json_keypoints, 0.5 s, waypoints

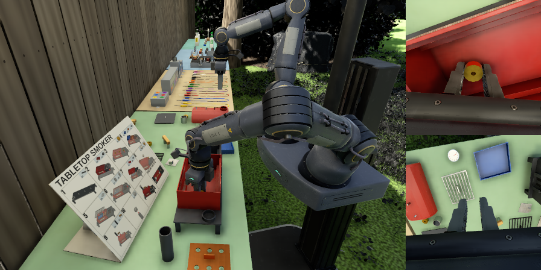R 271 -389 297, 0 0 -100, 35 94 0, 19. L 476 73 74, 0 0 -100, -65 -76 0, 27. Base. Camera 618 729 675, -20 -85 -48, -97 23 -1
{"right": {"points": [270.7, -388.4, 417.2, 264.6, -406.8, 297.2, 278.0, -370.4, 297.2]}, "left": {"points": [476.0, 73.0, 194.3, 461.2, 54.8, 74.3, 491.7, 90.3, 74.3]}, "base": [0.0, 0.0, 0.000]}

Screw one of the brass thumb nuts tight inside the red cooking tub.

{"right": {"points": [270.8, -389.2, 417.0, 264.7, -407.4, 297.0, 278.1, -371.1, 297.0]}, "left": {"points": [475.6, 72.6, 191.8, 456.8, 49.9, 71.8, 495.1, 94.6, 71.8]}, "base": [0.5, 0.0, 0.001]}
